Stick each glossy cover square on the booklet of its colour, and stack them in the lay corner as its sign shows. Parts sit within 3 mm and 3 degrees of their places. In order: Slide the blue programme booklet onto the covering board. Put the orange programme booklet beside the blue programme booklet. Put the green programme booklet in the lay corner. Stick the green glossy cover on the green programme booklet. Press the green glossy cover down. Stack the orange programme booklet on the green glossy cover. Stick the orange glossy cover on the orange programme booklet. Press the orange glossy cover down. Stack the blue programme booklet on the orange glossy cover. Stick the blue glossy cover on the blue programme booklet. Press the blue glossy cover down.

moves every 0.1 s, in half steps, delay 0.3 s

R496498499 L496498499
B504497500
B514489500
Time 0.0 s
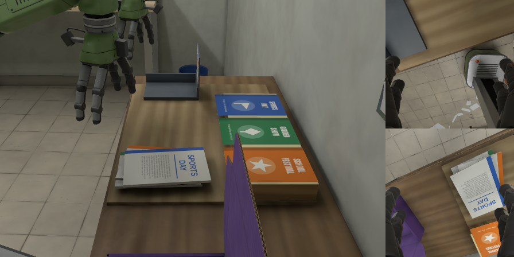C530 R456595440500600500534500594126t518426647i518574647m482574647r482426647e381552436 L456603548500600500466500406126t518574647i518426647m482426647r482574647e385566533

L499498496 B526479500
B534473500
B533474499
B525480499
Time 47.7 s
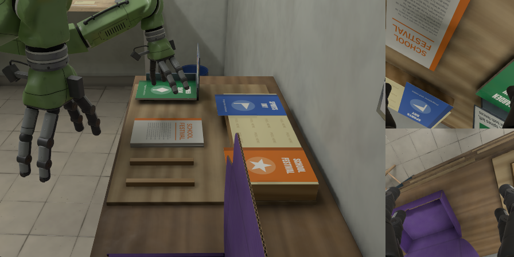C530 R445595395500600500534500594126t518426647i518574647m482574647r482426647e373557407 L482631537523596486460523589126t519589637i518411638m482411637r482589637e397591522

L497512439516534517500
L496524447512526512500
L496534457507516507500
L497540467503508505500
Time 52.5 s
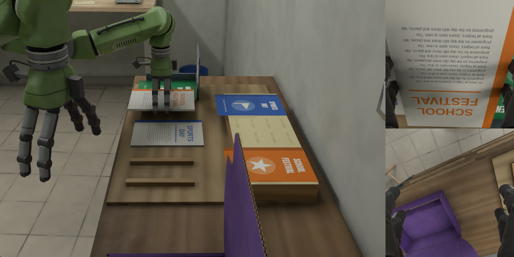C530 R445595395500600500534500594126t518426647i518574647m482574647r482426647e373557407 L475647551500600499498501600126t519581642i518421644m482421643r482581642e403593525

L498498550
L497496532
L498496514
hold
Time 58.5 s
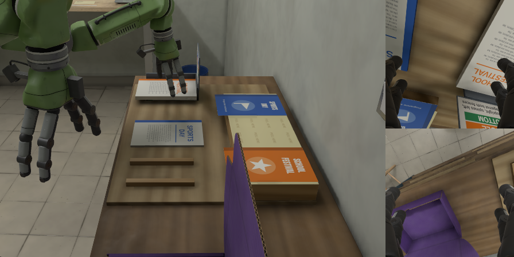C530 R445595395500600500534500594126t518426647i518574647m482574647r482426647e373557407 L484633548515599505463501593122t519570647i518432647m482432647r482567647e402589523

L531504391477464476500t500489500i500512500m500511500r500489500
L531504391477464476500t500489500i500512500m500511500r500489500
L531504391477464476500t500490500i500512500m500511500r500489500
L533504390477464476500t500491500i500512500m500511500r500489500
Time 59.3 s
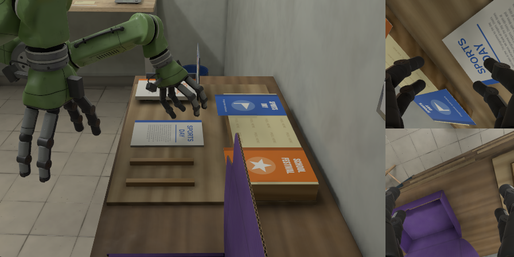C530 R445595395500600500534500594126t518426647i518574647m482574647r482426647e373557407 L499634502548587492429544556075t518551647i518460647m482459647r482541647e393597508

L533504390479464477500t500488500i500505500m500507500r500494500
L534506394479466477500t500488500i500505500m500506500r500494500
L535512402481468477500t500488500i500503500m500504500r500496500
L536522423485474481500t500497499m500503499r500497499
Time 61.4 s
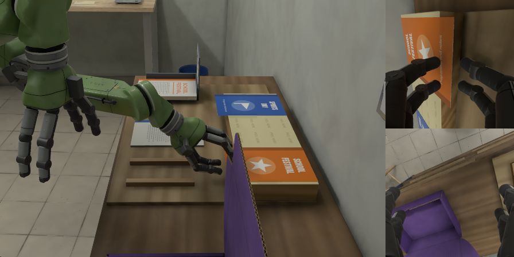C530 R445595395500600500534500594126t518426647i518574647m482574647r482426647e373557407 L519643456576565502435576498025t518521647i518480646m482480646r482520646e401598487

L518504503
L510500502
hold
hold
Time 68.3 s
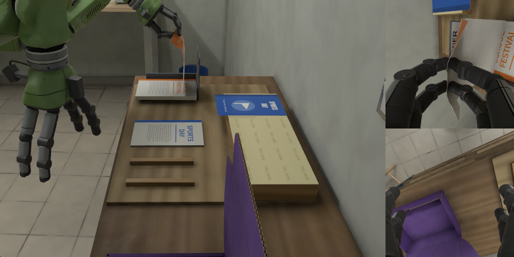C530 R445595395500600500534500594126t518426647i518574647m482574647r482426647e373557407 L486602581577564502436577498000t519505645i518494646m482494646r482505645e385591533

L497496495t500488494m500523486r500483492
hold
hold
L496498499
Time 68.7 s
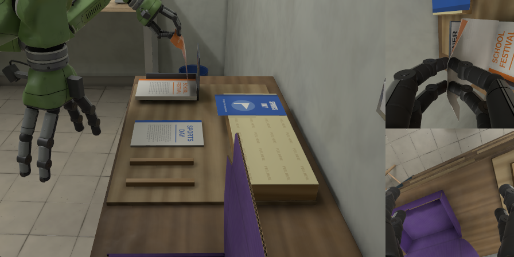C530 R445595395500600500534500594126t518426647i518574647m482574647r482426647e373557407 L486602581577564502436577498000t519505645i518494646m482494646r482505645e384591533

L498498500
L506500501
L516500500
L528502502
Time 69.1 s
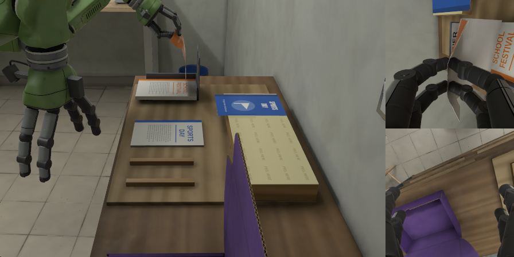C530 R445595395500600500534500594126t518426647i518574647m482574647r482426647e373557407 L486602581577564502436577498000t519505645i518494646m482494646r482505645e384591533

L538502504500500500500
L536506503500500502500
L526506504
L500512502
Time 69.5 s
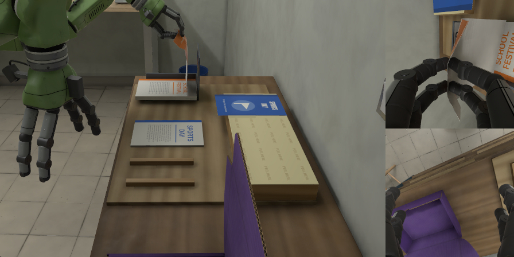C530 R445595395500600500534500594126t518426647i518574647m482574647r482426647e373557407 L490602581577564502436577498000t519505645i518494646m482494646r482505645e387590534

L474516500
L448524498
L434534498
L428540497
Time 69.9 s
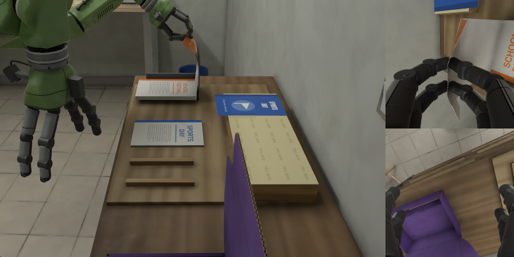C530 R445595395500600500534500594126t518426647i518574647m482574647r482426647e373557407 L496605582576565501435576498000t519505645i518494646m482494646r482505645e391589536

L428546497
L432550498
L436554498
L438558497
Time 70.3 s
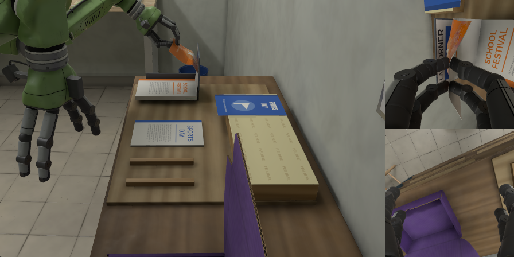C530 R445595395500600500534500594126t518426647i518574647m482574647r482426647e373557407 L484611582576564502436576498000t519505645i518494645m482494645r482505645e381595531

L442562497
L448564498
L454564499
L460558498
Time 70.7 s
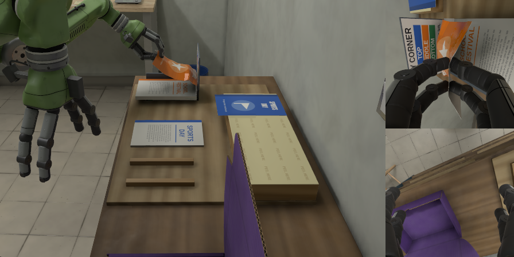C530 R445595395500600500534500594126t518426647i518574647m482574647r482426647e373557407 L470623581576564501436576498000t519505645i518494645m482494645r482505645e372601525

L468550499
L476538498
L484524500
L490508498
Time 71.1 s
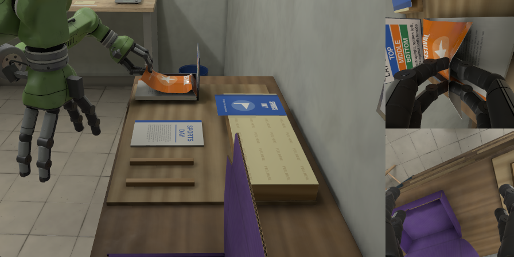C530 R445595395500600500534500594126t518426647i518574647m482574647r482426647e373557407 L461636581576564501436576498000t519505645i518494645m482494645r482505645e366605520

L494502499
hold
hold
Lt500494497i500512494m500512494r500491496
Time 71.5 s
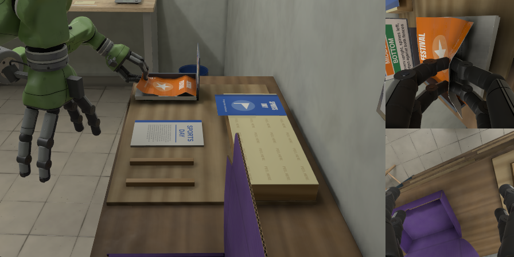C530 R445595395500600500534500594126t518426647i518574647m482574647r482426647e373557407 L457642581576564501436576498000t519505645i518494645m482494645r482505645e364607518

Lt500501500i500501500m500501500r500499500
Li500499500m500499500r500501500
Lt500501500i500498500m500499500r500501500
Lt500502499i500498499m500498499r500502499
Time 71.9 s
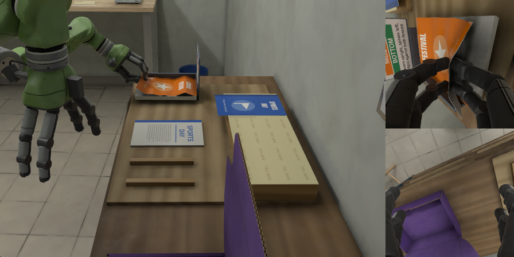C530 R445595395500600500534500594126t518426647i518574647m482574647r482426647e373557407 L457642581576565501435576498000t519505645i518494645m482494646r482505645e364607518

Lt500503500i500498500m500498500r500502500
Lt500509500i500491500m500491500r500510500
Lt500514501i500487501m500486501r500515501
Lr500513501
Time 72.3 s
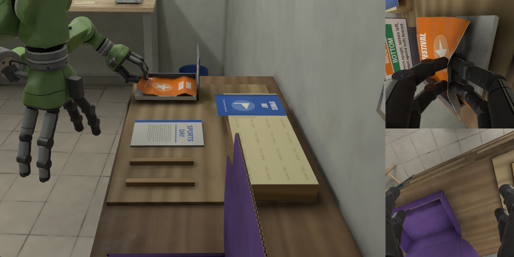C530 R445595395500600500534500594126t518426647i518574647m482574647r482426647e373557407 L457642581576565501435576498000t519507645i518491646m482492646r482507646e364607518

Lt500508501
Li500496500
Li500498500
L486496498
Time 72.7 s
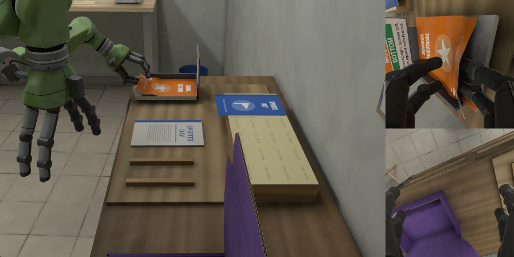C530 R445595395500600500534500594126t518426647i518574647m482574647r482426647e373557407 L457642581576565501435576498023t519520646i518481646m482480647r482520646e364607518

L466490499
L450486498
L445484500
L456490497
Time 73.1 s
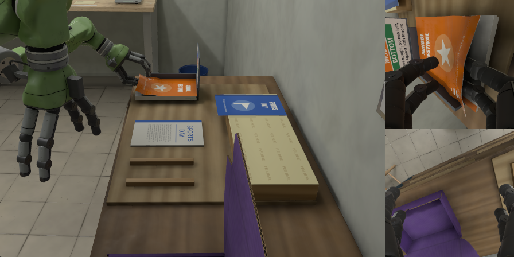C530 R445595395500600500534500594126t518426647i518574647m482574647r482426647e373557407 L457642581576565501435576498030t519523647i518477647m482477647r482522646e363607518

hold
L494498499
hold
hold
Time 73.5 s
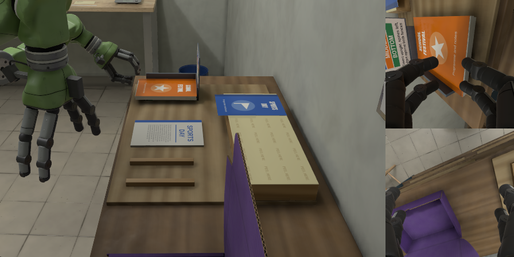C530 R445595395500600500534500594126t518426647i518574647m482574647r482426647e373557407 L447640581576564502436576498030t519523647i518477647m482477647r482522646e360606514

hold
L514498500
L535500499
L559504499
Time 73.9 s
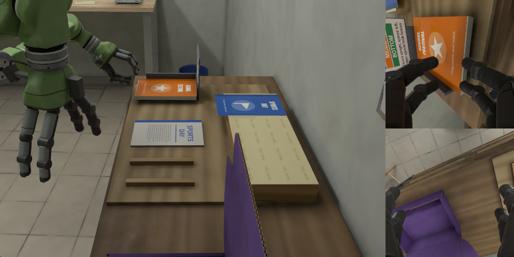C530 R445595395500600500534500594126t518426647i518574647m482574647r482426647e373557407 L446640581576565501435576498030t519523647i518477647m482477647r482522646e360606514

L573510501
L575516501
L569522500
L567518500
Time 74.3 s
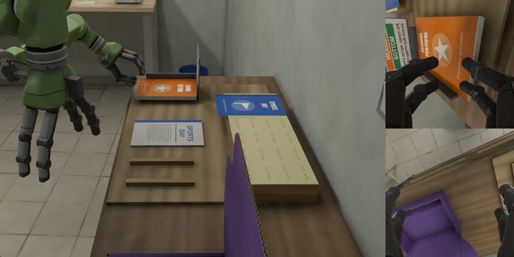C530 R445595395500600500534500594126t518426647i518574647m482574647r482426647e373557407 L453640581576565501435576498030t519523647i518477647m482477647r482522646e362606517

L569508500
L571504499r500503501
L575504499
L577504500r500505501
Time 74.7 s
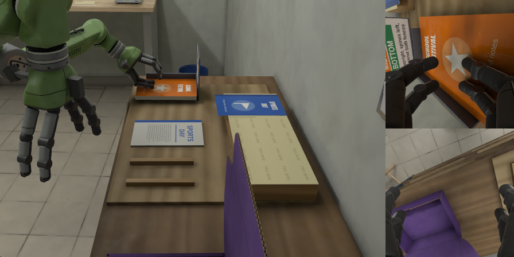C530 R445595395500600500534500594126t518426647i518574647m482574647r482426647e373557407 L469644582576565501435576498030t519523647i518477647m482477647r482521646e370606523

L573504501
L557504501r500506501
L538504500
L518504499r500506501
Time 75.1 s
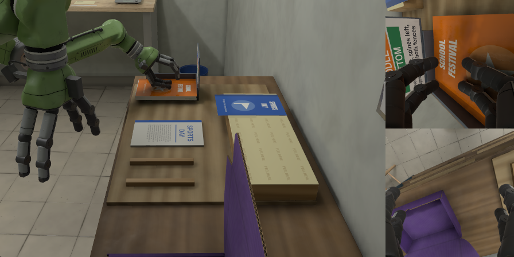C530 R445595395500600500534500594126t518426647i518574647m482574647r482426647e373557407 L484644582576565502435576499030t519523647i518477647m482477647r482520646e380604529

Lr500507502
hold
hold
L492498497t500505500i500495500m500494500r500512501
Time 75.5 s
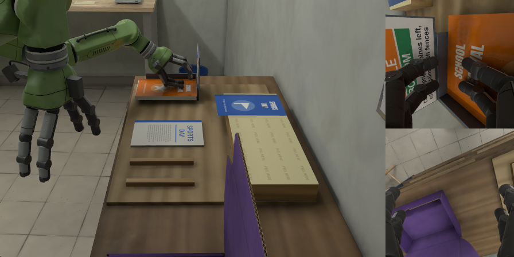C530 R445595395500600500534500594126t518426647i518574647m482574647r482426647e373557407 L494644582576565502435576499030t519523647i518477647m482477647r482521646e386601532

L487490494t500511500i500489500m500489500r500519500
L479476489502506500500t500516500i500484500m500484500r500527499
L475464480505512505500t500518500i500482500m500482500r500531497
L472458469509520509500t500518500i500481500m500481500r500532495
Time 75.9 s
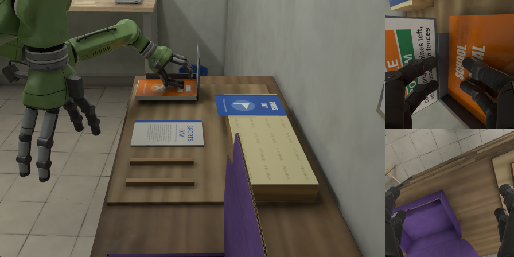C530 R445595395500600500534500594126t518426647i518574647m482574647r482426647e373557407 L494643582576565502435576499034t519525647i518475647m482475647r482525647e386601532

L474458460512528512500t500518500i500481500m500481500r500521498
L477462452514536516500t500518500i500481500m500481500r500510501
L479464450515540519500t500519499i500481499m500481499r500506502
L480468448517540519500t500518499i500481499m500481499r500508502
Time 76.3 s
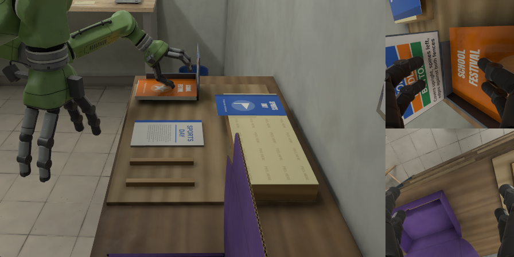C530 R445595395500600500534500594126t518426647i518574647m482574647r482426647e373557407 L489637577573568497432573509077t519547647i518454647m482454647r482559644e384601530

L482472447517540519500t500517497i500481497m500482497r500512499
L484480443517540519500t500517494i500482494m500482494r500515495
L489488440517540519500t500516492i500484491m500483491r500515491
L493498438517540521500
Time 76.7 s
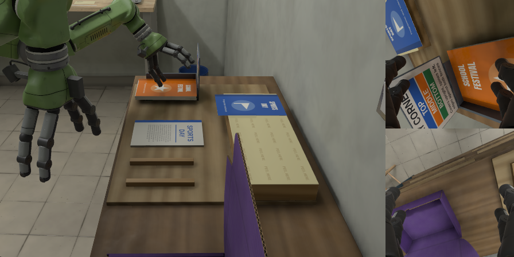C530 R445595395500600500534500594126t518426647i518574647m482574647r482426647e373557407 L485631566562578488430561536124t519571646i518431646m482430647r482572646e385597529

L497502439517540519500t500507495i500493495m500493495
L500506437517540519500
L498506437517540519500t500500499
L498506437517538519500
